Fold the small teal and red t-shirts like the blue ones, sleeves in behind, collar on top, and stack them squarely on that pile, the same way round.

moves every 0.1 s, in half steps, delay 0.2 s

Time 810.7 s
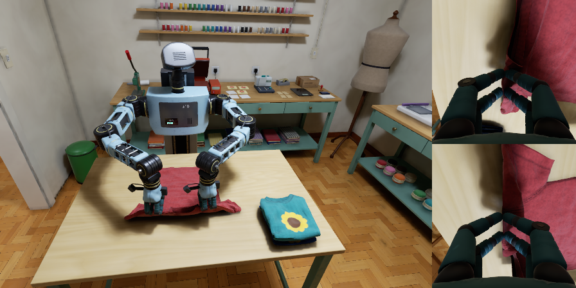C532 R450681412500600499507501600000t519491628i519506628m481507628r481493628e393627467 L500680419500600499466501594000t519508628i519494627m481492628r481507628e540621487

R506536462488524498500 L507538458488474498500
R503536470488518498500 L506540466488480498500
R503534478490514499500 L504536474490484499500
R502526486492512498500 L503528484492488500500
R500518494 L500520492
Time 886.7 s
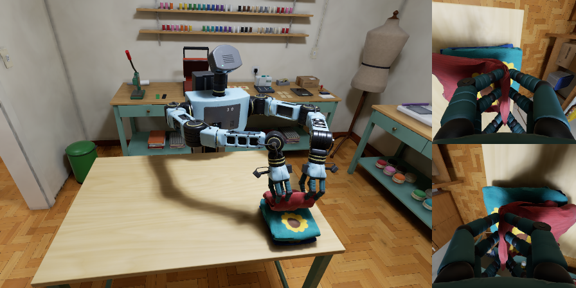C532 R569657410520592468488535593003t518488629i519507627m481507628r481488630e486613455 L598657414493593464512465407003t518512629i519493627m481492628r481511629e618614509

R503532463 L504532461492500500500
R501532465493500496500 L504530466
R501530469495500496500 L502530467494500500500
R500524475495500496500r500535476 L501524475494498498500
R499516483 L501518484
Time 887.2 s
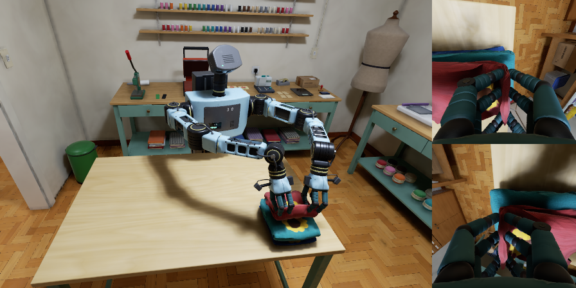C532 R570664402522591464488539591003t518488629i519507627m481507628r481488630e489617456 L599664406493592461512462408003t518512629i519493627m481492628r481511629e613618504

hold
hold
L497498501498500499500
hold
hold
hold
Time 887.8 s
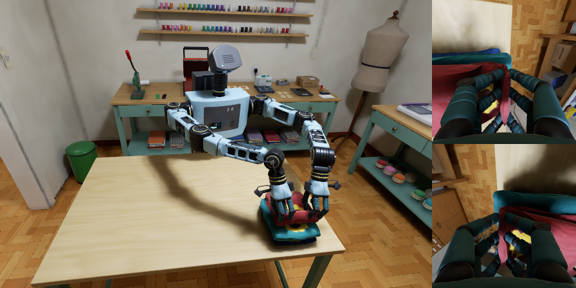C532 R571667399523590463488540591003t518487629i519507627m481507628r481488630e491620457 L600667402494591458512459409003t518512629i519493627m481492628r481511629e611620502

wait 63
R496502499498498499500 L498502499
R497506497 L499504497
R495510494 L497510495498500499500
R496514492499500497500 L496512492
R495516490 L497516491
R495516490497498497500 L497516491498500499500
R496514492 L499514491496500499500
